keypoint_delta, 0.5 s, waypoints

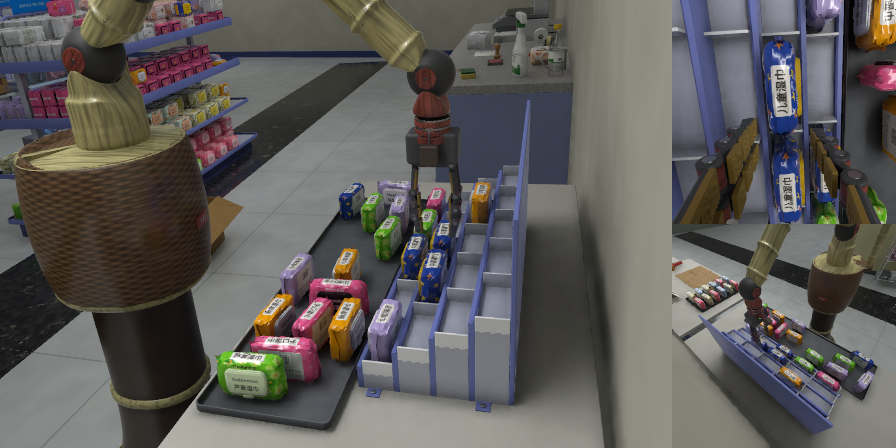R 144 476 1054, 0 100 1, -95 0 31, 52. Base. Camera 678, -4 40 92, 100 10 0

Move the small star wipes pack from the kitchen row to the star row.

R487516461500499498500500498 B500500500
